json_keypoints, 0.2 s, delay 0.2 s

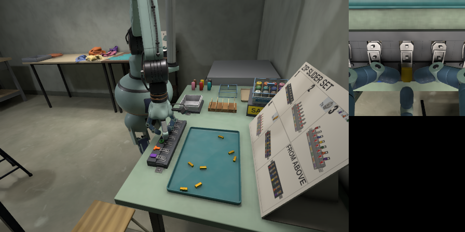R 348 -132 31, -1 0 -100, 16 -99 0, 21, tips 0 -19 132, 17 9 132, -15 9 132. Base. Camera 878 -403 433, -75 46 -48, 56 82 -8
{"arm": {"points": [349.6, -131.6, 151.4, 345.1, -111.8, 31.3, 351.8, -152.4, 31.4], "thumb": [0.0, -19.0, 132.3], "index": [16.6, 9.4, 132.2], "middle": [-15.5, 8.7, 132.3]}, "base": [0.0, 0.0, 0.000]}

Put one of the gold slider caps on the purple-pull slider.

{"arm": {"points": [371.5, -102.6, 167.5, 360.3, -88.1, 47.6, 381.3, -117.9, 47.5], "thumb": [0.0, -16.5, 132.0], "index": [13.7, 8.2, 131.4], "middle": [-12.2, 6.9, 131.5]}, "base": [-0.1, 0.1, 0.000]}
